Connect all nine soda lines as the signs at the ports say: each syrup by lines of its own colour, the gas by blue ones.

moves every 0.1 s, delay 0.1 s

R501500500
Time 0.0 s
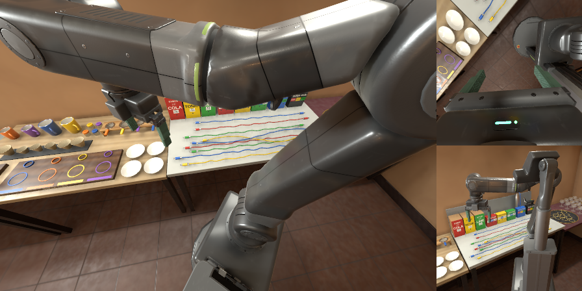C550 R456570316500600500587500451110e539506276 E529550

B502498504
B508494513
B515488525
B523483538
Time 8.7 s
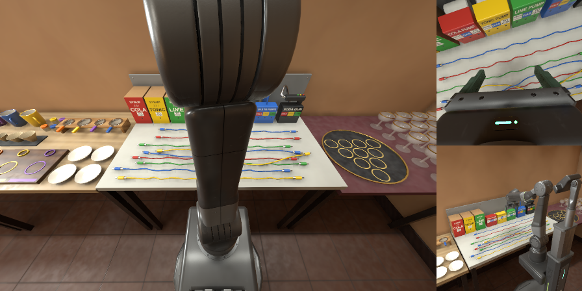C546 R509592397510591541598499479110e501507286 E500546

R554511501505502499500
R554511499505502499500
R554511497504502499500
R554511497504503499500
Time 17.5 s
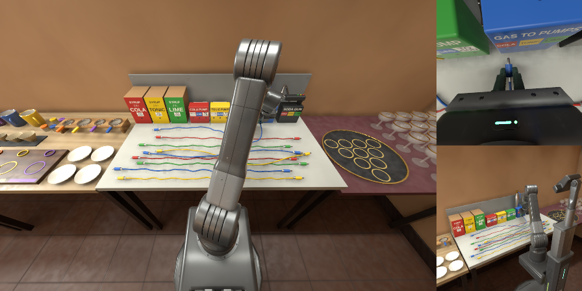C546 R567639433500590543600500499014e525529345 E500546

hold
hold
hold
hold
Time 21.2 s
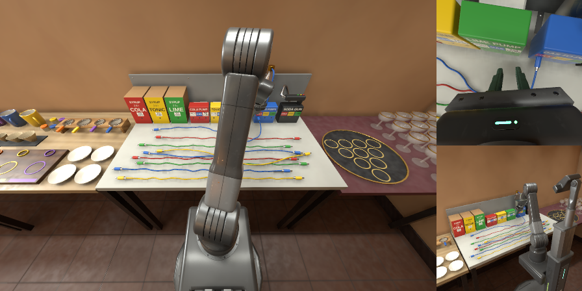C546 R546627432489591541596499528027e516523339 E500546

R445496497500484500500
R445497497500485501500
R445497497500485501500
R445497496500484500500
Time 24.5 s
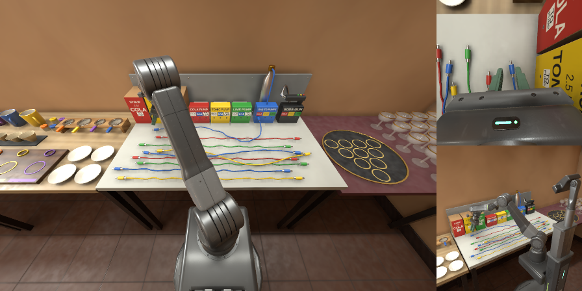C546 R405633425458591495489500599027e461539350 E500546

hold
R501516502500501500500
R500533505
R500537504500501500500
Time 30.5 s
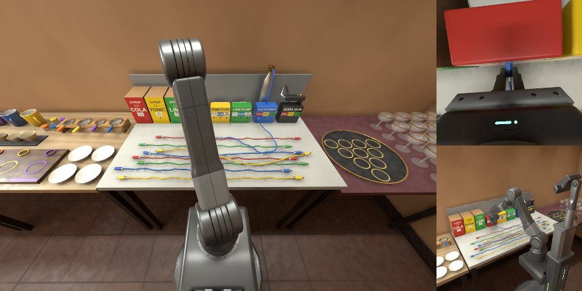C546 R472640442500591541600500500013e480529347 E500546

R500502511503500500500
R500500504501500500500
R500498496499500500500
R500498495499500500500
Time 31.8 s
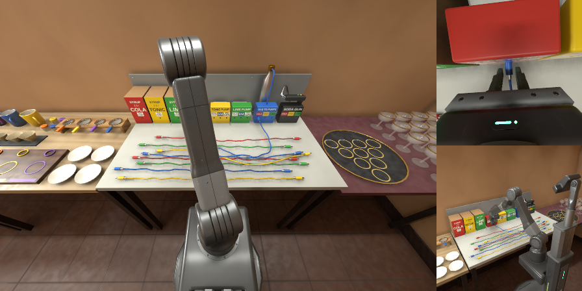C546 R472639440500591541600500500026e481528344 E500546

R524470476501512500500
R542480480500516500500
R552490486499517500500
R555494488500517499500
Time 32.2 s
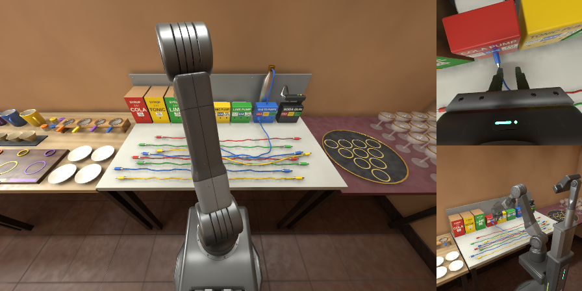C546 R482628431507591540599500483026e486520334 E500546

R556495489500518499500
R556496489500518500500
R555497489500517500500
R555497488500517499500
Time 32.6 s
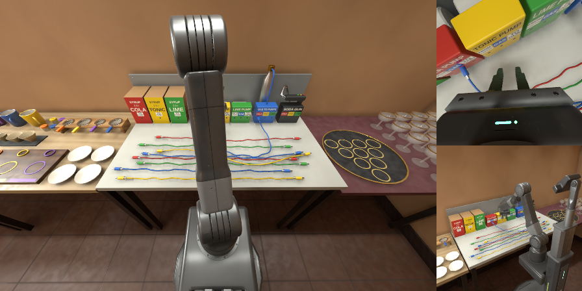C546 R506626426517591537591500458026e493518331 E500546

R555497488500518499500
R555498489501518499500
R555500489501517499500
R554501488500517499500
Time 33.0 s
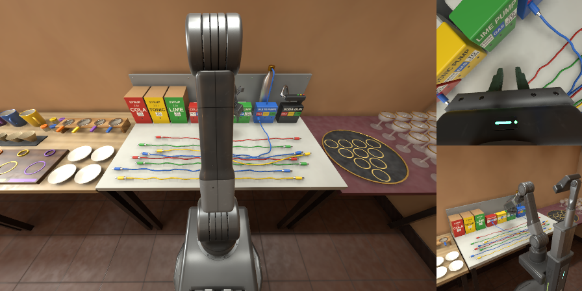C546 R530625422526591531577500436026e501517330 E500546

R554502488500518499500
R554502489500518499500
R554504489500517500500
R554505488500517500500
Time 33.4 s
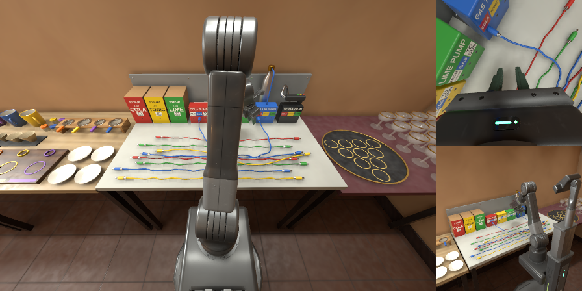C546 R553626417534591523557500418026e508519333 E500546

R554505488500517499500
R553506489500517499500
R553507489500517499500
R553507488500517499500
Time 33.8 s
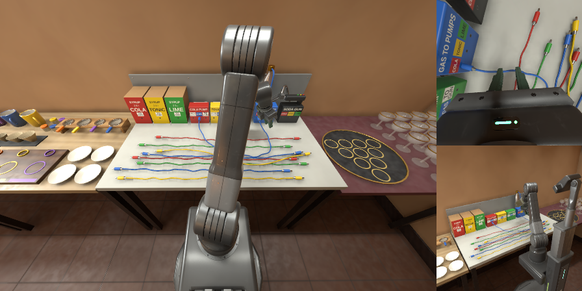C546 R577629412539591514534499406026e518523338 E500546

R552507488500517499500
R551507488501517499500
R547506489501515499500
R539505491500513499500
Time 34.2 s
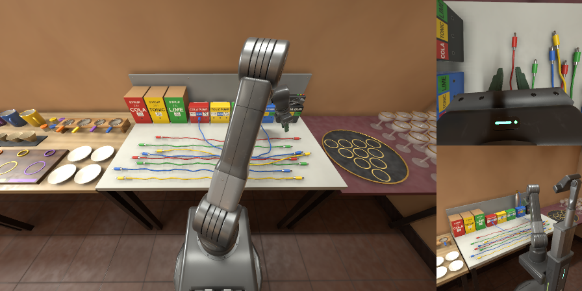C546 R600632407541591503509500400026e530529343 E500546

R522502495
R506500498500502499500
hold
R498499499500500500500
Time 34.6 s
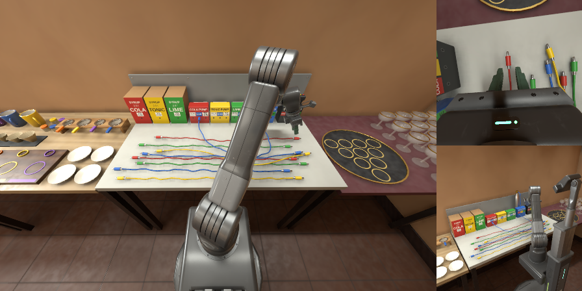C546 R611634405542591498497500400026e535533346 E500546

R499499499
hold
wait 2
R498499500
R497498500
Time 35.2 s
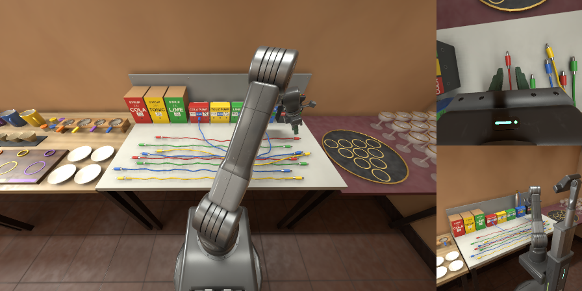C546 R611634405542591498497499400026e536533346 E500546

hold
hold
hold
R505510500
R510522500
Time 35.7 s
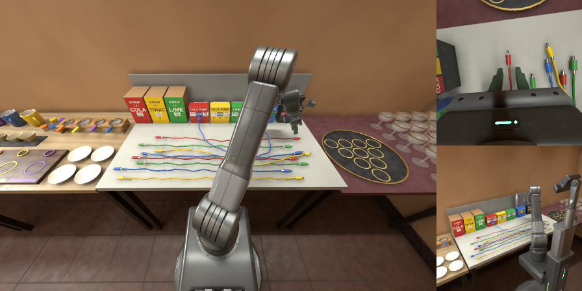C546 R610634405542591498497499400026e535533346 E500546

R513527500
R512524499501500499500
R509520498
R506516499
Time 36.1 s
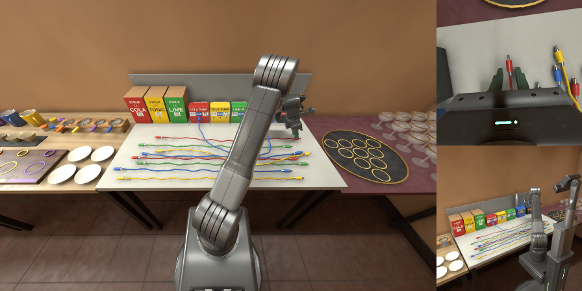C546 R616644405542591498497500400026e540539350 E500546

R504508499
R501502499
hold
hold
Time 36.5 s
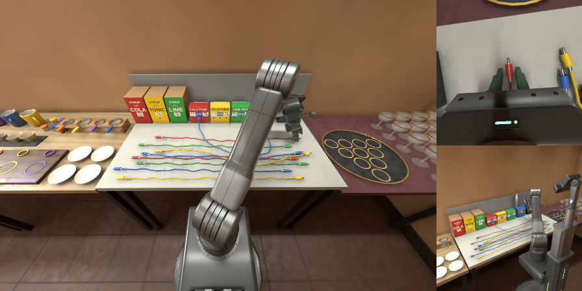C546 R618649405543590499497500400026e542541352 E500546

R499500499500500500473
hold
hold
hold
hold
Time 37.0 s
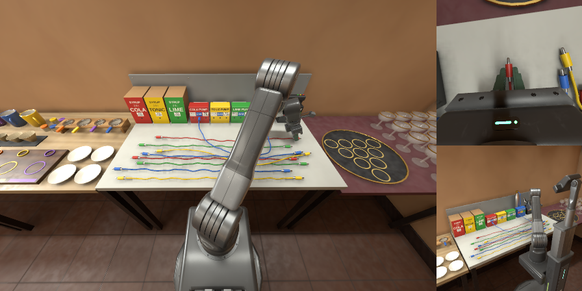C546 R618649405543590499497500400014e542541352 E500546

hold
R499495499500497500500
R498486499500492500500
R497479499500487500500
R496480500500484500500
R496483501500482500500
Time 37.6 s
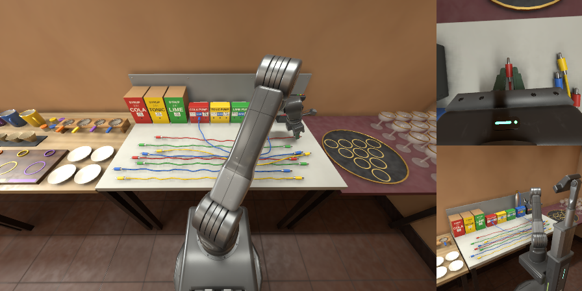C546 R617644405542590503508500400014e541538348 E500546

R496484502500481500500
R496485504500482500500
R495487507501482500500
R494489509501482500500
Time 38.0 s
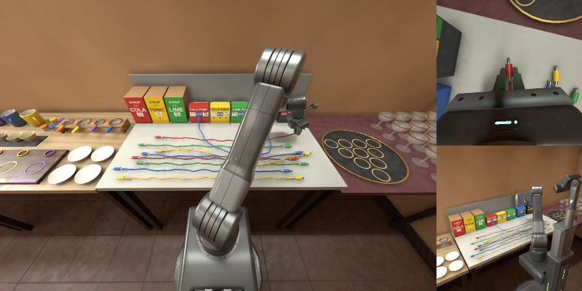C546 R616637407540590515535500406014e539533343 E500546

R494491511500482500500
R494494513500481500500
R493497514500481500500
R493498513500482500500
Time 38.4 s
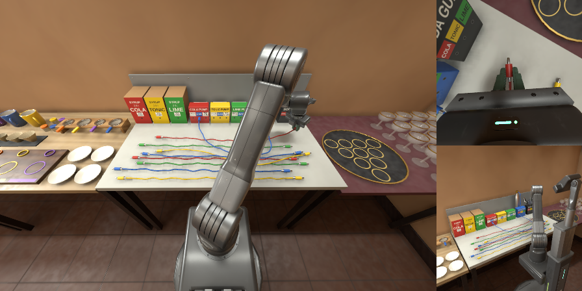C546 R614634412534590526559500420014e538531342 E500546

R493499513500482500500
R493499513500481500500
R494499514500481500500
R494499514500482500500
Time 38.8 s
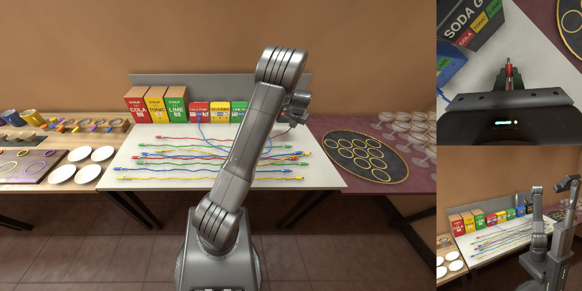C546 R611634418526591534579500439014e539533342 E500546

R494500513500482500500
R494501513501481500500
R494502513500481500500
R495502513500482500500
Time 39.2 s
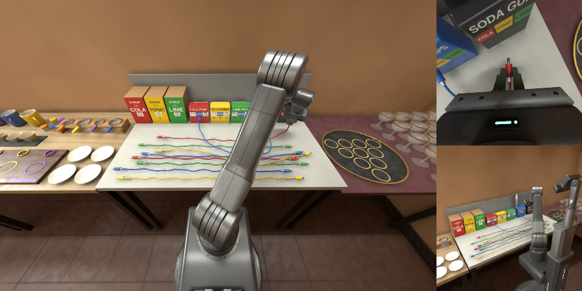C546 R609635424516590540593500463014e542535344 E500546

R496503512500483500500
R497504511500484500500
R498505509500486500500
R499505508501490500500
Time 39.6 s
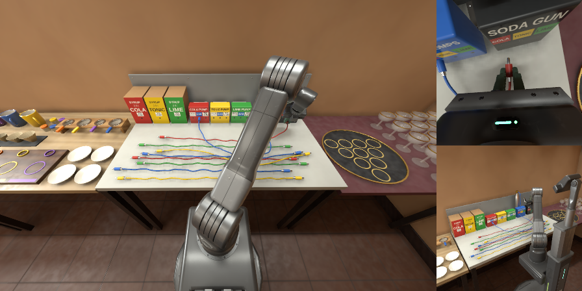C546 R607636430505591542599500488014e545540348 E500546

R499506508501494500500
R499505508500496499500
hold
hold
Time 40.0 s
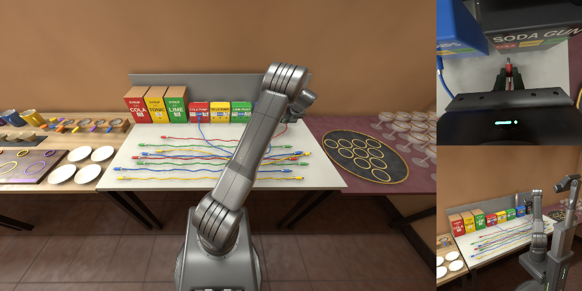C546 R607639434500590543600500500014e547543351 E500546

R499499499
hold
hold
hold
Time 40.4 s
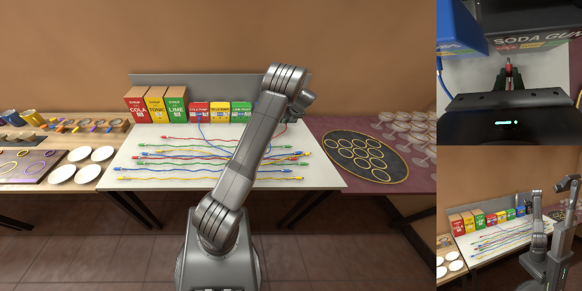C546 R607640434500590543600500500014e547544351 E500546

R499498503500499500500
R499498508501498501500
R498499510
R499499510501499500500
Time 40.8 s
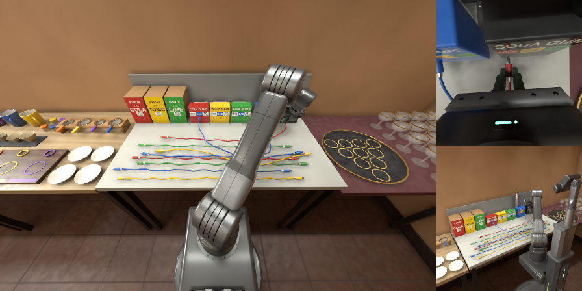C546 R607639437499590543600500502014e548545352 E500546

R499500510
R499501512502500500500
R499502514
R499502514503500499500
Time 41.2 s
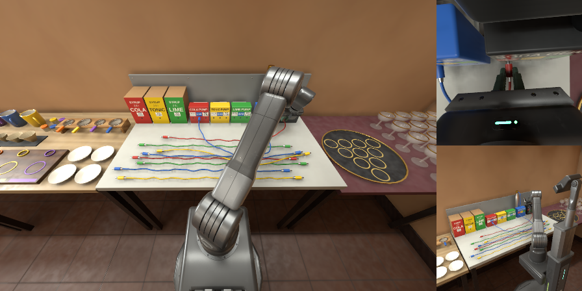C546 R607639440498590544600501502014e548548355 E500546

R499502517
R500503518504501499500
R500503518
R500502516
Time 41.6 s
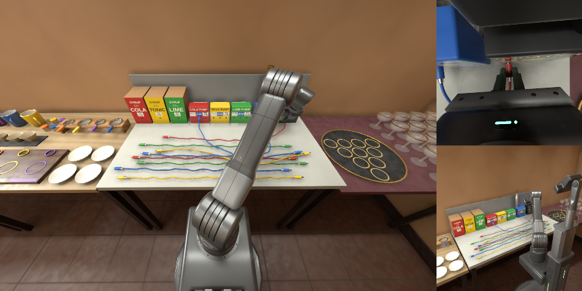C546 R607639442498590544600501503014e549549357 E500546

R499500509502501499500
R499498501500500499500
R499498500500500499500
hold
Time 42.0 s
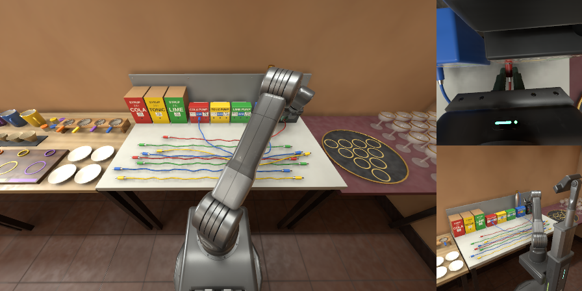C546 R607639440499591542600500502014e548548355 E500546

hold
R498499501501501500500
hold
R498500504501501500500
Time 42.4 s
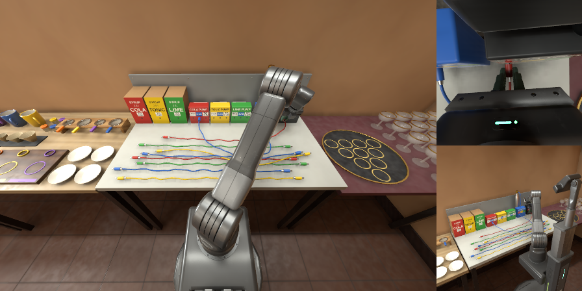C546 R607639440500591542600500501014e548548355 E500546

R498500508
R499501513502500500500
R499502516503500500500
R499502517
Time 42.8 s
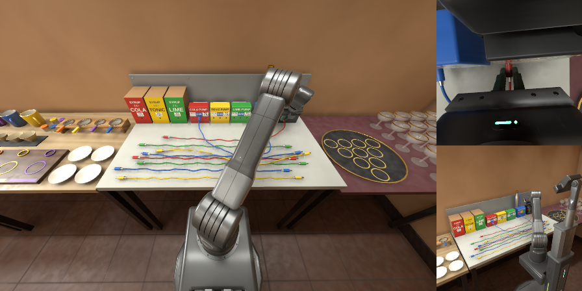C546 R607639442499591542600501501014e548549357 E500546

R499502513
R500500506502501499500
R500499500500501499500
R499498499
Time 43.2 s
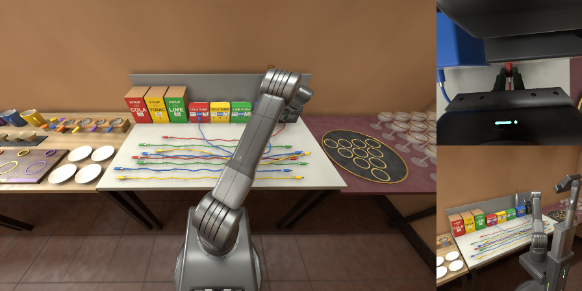C546 R607639442500591541600500500014e548549356 E500546

hold
hold
R498499499
R499499498
hold
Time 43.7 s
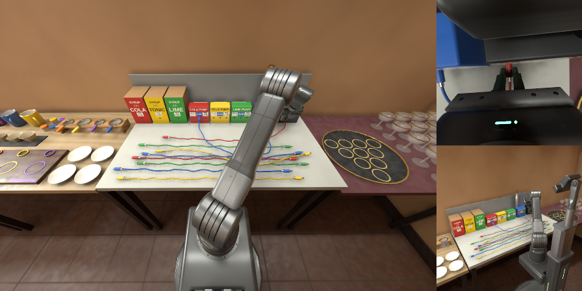C546 R607639441500591541600500500014e547548355 E500546

hold
R499498498500500500513
hold
hold
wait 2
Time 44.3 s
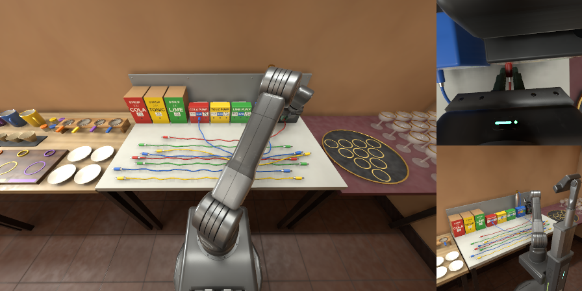C546 R607639441500591541600500500018e547548355 E500546

R499499498
R499495495500499500500
R497479486500497500500
R489467478500494500500
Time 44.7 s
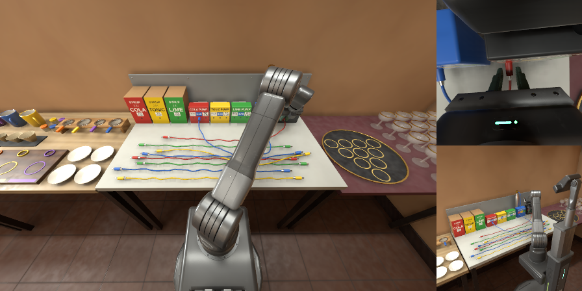C546 R607639440500591541600500500027e547547354 E500546

R471471477500490500500
R455482483500488500500
R446491489500487500500
R444495491500487500500
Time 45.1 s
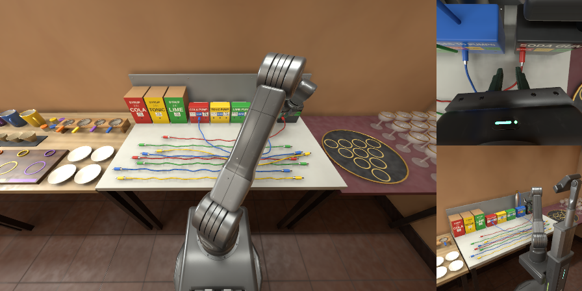C546 R596628432495591541599500513027e540535346 E500546

R444496491500487501500
R444496491500486501500
R444496491500486500500
R444496492500487500500
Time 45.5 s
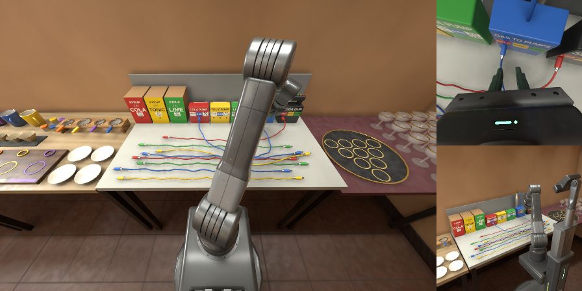C546 R572626428486591539594500533027e530527340 E500546

R444497492500487500500
R445498491500487500500
R445498491500487501500
R444498491500487501500
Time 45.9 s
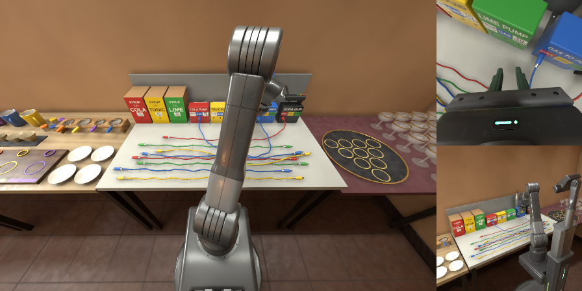C546 R548625425479591536586500551027e519522336 E500546

R444499492500487500500
R444500491500487500500
R445500491500487501500
R445501491500487501500
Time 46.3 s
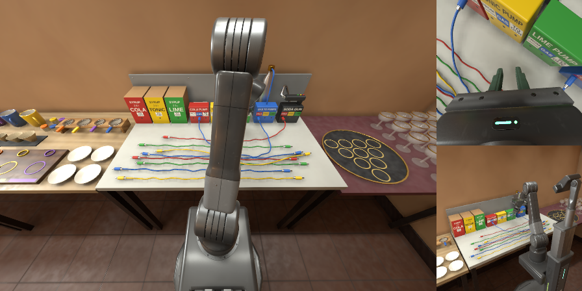C546 R524625422472591531575500567027e511519332 E500546

R445502491500487500500
R445502491500487500500
R446502491500487501500
R446504491500487501500
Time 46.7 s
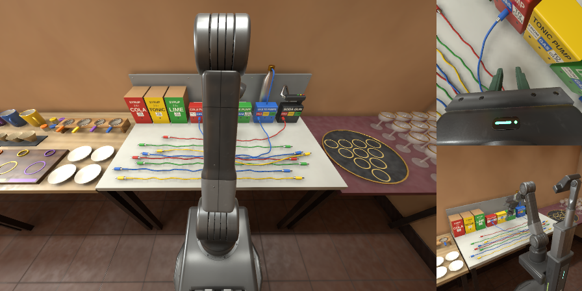C546 R500626418467591525560500580027e502517330 E500546

R446505491500487500500
R445505491500487500500
R446505491500487501500
R446505491500487501500
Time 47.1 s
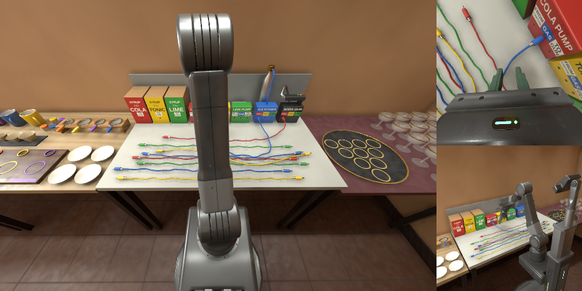C546 R476629415463591518543500590027e494518331 E500546

R446505491500487500500
R447505491500487500500
R447506491500487501500
R448505492501487501500
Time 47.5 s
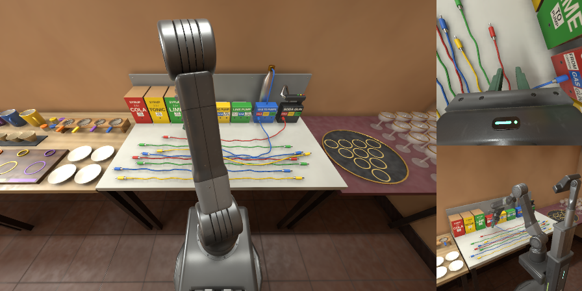C546 R452631412460591510525500597027e485520333 E500546

R453505492501488501500
R462503493500491501500
R480502496
R495499498500499500500
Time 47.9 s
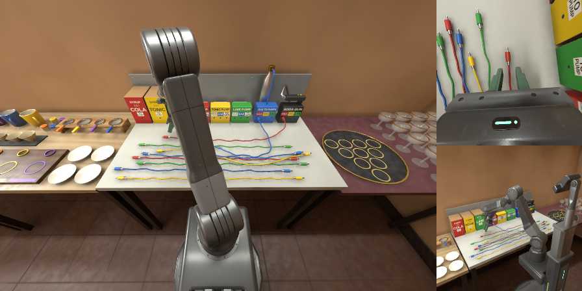C546 R432634409458591503508500600027e476523335 E500546

hold
hold
hold
hold
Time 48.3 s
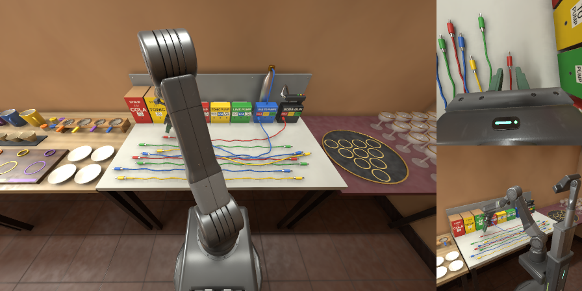C546 R430634408458591503507500600027e475523335 E500546

R502500499
R503500499
hold
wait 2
R496510500
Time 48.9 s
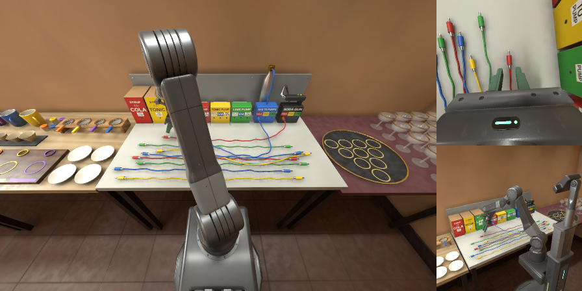C546 R431634408458591503507500600027e476523335 E500546

R491521501
R489526501
R490524500
R491520500
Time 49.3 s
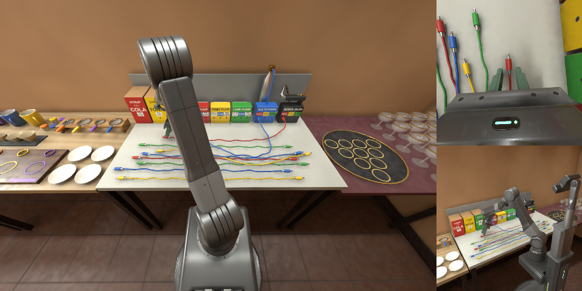C546 R427643409458591503507500600027e472527339 E500546

R493515499
R496508499
hold
hold
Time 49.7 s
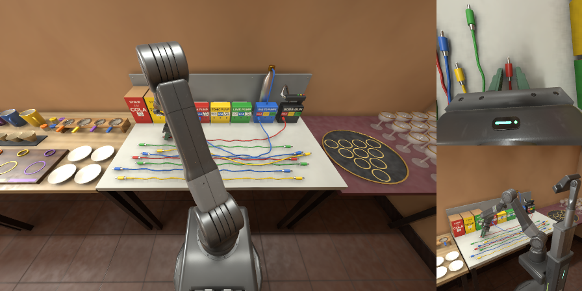C546 R425649409458591503507500600027e469530343 E500546

R501500500500500501473
hold
hold
hold
hold
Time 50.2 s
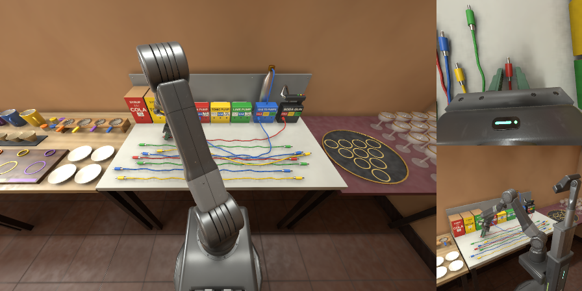C546 R425649409457590503507500600025e469530343 E500546

hold
R502492498500503500500
R504477498500509500500
R507467500501514500500
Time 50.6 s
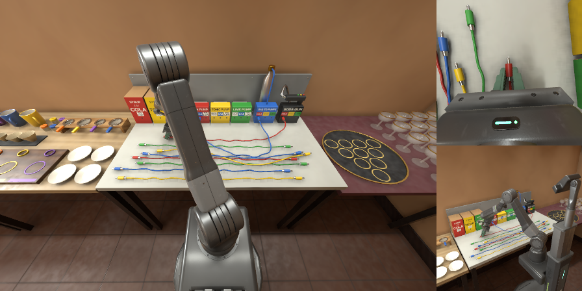C546 R425648409458590504509500600014e470530342 E500546

R512467501500517500500
R517474504500518500500
R524481507500519500500
R529487508500519500500
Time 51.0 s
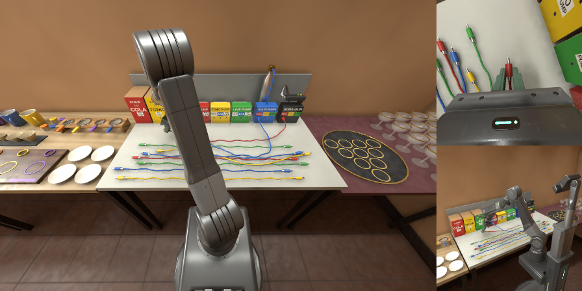C546 R429635410460590514532500595014e475522333 E500546

R531491508500519500500
R532493509501519500500
R532495509501519500500
R532496509500519500500
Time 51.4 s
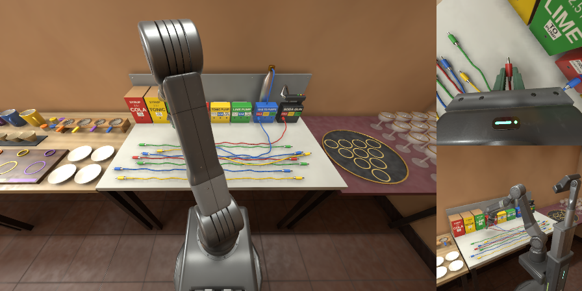C546 R442631414465590525558500582014e480519329 E500546

R532498509500519500500
R532500509500519500500
R532501509500519500500
R532502509500519500500
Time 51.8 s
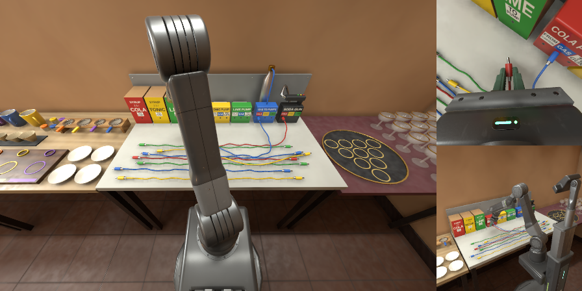C546 R456630419473590534579500562014e484518328 E500546

R532503508501519499500
R532504508501519499500
R531505509500519500500
R530506510500518500500
